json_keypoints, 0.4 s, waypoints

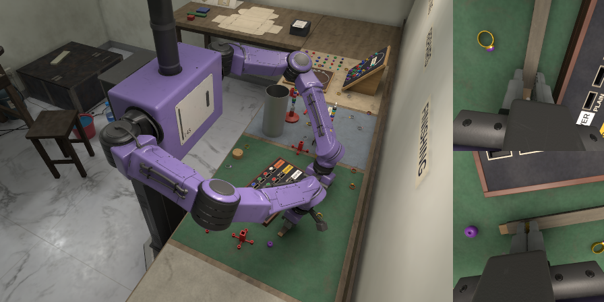R 481 -21 32, -17 5 -99, 21 98 1, 5. L 512 136 17, -6 -26 -96, -98 22 0, 19. Base. Camera 563 -606 930, -34 62 -70, 88 47 -1
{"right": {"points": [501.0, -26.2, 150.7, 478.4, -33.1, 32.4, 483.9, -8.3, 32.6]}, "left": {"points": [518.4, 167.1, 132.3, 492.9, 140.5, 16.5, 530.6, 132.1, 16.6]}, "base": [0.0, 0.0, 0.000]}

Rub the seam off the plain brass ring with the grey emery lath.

{"right": {"points": [533.5, 26.4, 144.3, 493.5, 25.2, 30.8, 497.8, 44.7, 30.8]}, "left": {"points": [519.2, 168.1, 132.5, 502.8, 140.1, 16.5, 522.3, 135.9, 16.5]}}
